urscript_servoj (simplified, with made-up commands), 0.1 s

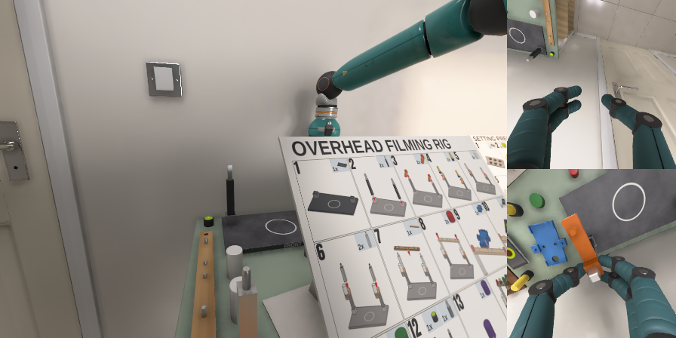R joints 97 107 -97 83 -72 72 138, 417 -609 167, 8 -2 -100, 81 58 5, 12, tips 0 -14 145, 12 17 146, -12 13 146. L joints 149 -11 96 48 103 109 64, 576 -2 532, 38 -18 -91, 42 91 0, 28, tips 0 23 145, 12 -22 147, -12 -22 147. Torso joints 450. Base. Head -46 11. Camera 170 -67 268, 69 -71 -18, -72 -70 0
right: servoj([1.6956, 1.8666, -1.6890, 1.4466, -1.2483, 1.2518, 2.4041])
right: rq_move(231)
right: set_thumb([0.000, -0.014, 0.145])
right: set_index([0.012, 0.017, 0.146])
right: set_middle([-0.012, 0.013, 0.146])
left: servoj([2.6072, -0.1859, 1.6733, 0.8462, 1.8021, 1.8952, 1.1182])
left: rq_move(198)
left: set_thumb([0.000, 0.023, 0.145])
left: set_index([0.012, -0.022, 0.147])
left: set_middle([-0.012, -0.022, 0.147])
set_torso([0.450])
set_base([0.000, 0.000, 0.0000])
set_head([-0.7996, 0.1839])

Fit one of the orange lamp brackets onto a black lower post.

right: servoj([1.6855, 1.8631, -1.6929, 1.4476, -1.2463, 1.2374, 2.4039])
right: rq_move(255)
right: set_thumb([0.000, -0.005, 0.141])
right: set_index([0.012, 0.003, 0.141])
right: set_middle([-0.012, 0.011, 0.146])
left: rq_move(199)
set_base([0.000, 0.000, 0.0001])
set_head([-0.7977, 0.1852])
